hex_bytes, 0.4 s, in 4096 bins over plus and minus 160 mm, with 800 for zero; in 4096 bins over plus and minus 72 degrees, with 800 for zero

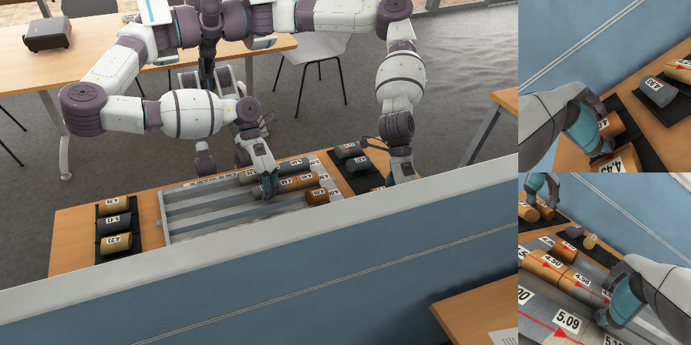R 12 836 767, 3 99 -11, 31 -11 -94, 45, tips 20 25 153, 29 90 155, 6 91 155. L 406 838 675, 2 99 -11, -27 11 96, 44, tips 21 -25 153, 30 -89 155, 5 -89 154. Base. Camera 873, -1 71 71, 100 1 0

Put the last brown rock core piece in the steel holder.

80081C6F68008008009277FF7DC8018008118008008217FF8027F87B8800800800C6F81A70A7B37F68AF7D08078687F2800800800
